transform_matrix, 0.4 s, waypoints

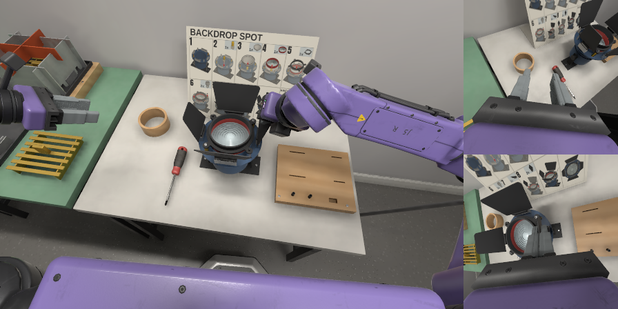R 471 -56 1002, 52 22 -83, -6 -95 -30, 5. L 453 382 1013, 55 -53 -65, -69 -72 0, 42. Base. Head 4 59. Camera 117 5 1411, 51 4 -86, 8 -100 0
right matrix: 0.854 -0.059 0.518 0.471 -0.202 -0.953 0.225 -0.056 0.480 -0.297 -0.826 1.002; gripper: 0.005
left matrix: 0.463 -0.695 0.550 0.453 -0.449 -0.719 -0.530 0.382 0.764 -0.001 -0.645 1.013; gripper: 0.042
base: 0.000 0.000 0.000
head: 0.078 1.029

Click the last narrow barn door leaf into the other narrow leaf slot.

right matrix: 0.849 -0.057 0.526 0.471 -0.250 -0.919 0.305 -0.062 0.466 -0.390 -0.794 0.996; gripper: 0.000
left matrix: 0.467 -0.692 0.551 0.454 -0.450 -0.722 -0.526 0.383 0.762 -0.003 -0.648 1.012
